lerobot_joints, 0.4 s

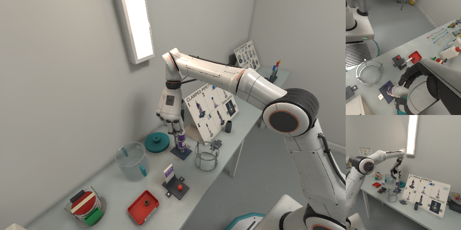R joints -10 29 59 -26 122 -154, 627 126 211, 19 -28 -94, -51 79 -34, 36, tips 21 37 176, 34 95 178, 9 95 177, -14 57 94, -30 56 84. Torso joints 345. Base. Camera 159 446 702, 68 -42 -60, -57 -81 -9
{"j1.pos": -9.8, "j2.pos": 28.5, "j3.pos": 59.1, "j4.pos": -26.1, "j5.pos": 122.1, "j6.pos": -153.7, "grip.pos": 27, "thumb_x.pos": 21.3, "thumb_y.pos": 37.4, "thumb_z.pos": 176.1, "index_x.pos": 34.0, "index_y.pos": 95.2, "index_z.pos": 177.5, "middle_x.pos": 8.7, "middle_y.pos": 94.8, "middle_z.pos": 177.4, "ring_x.pos": -13.9, "ring_y.pos": 57.1, "ring_z.pos": 94.0, "little_x.pos": -30.1, "little_y.pos": 55.5, "little_z.pos": 84.4, "t1.pos": 345.1, "forward.pos": 0.0, "left.pos": 0.0, "turn_left.pos": 0.0}

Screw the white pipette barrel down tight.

{"j1.pos": -9.8, "j2.pos": 28.7, "j3.pos": 58.9, "j4.pos": -26.4, "j5.pos": 122.5, "j6.pos": -153.4, "grip.pos": 14, "thumb_x.pos": 21.8, "thumb_y.pos": 48.3, "thumb_z.pos": 175.1, "index_x.pos": 34.0, "index_y.pos": 88.7, "index_z.pos": 177.5, "middle_x.pos": 8.7, "middle_y.pos": 87.8, "middle_z.pos": 177.5, "ring_x.pos": -13.9, "ring_y.pos": 57.1, "ring_z.pos": 93.0, "little_x.pos": -30.2, "little_y.pos": 56.0, "little_z.pos": 84.2, "t1.pos": 345.1, "forward.pos": 0.0, "left.pos": 0.0, "turn_left.pos": 0.0}
